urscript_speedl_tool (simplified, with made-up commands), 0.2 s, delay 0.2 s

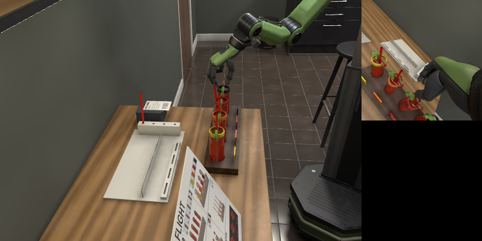R 121 557 1103, 2 100 0, -99 2 -14, 24, tips 15 27 125, 23 66 125, 7 66 125, -10 40 66. Base. Camera 1644, -3 55 84, 100 6 0

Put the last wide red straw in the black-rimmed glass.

speedl(in_tool([0.084, 0.025, -0.008, -0.02, -0.03, -0.28]), a=5)
rq_move(191)
set_thumb([0.000, 0.000, 0.000])
set_index([0.000, 0.000, 0.000])
set_middle([0.000, 0.000, 0.000])
set_ring([0.000, 0.000, 0.000])
set_base([0.000, 0.000, 0.00])
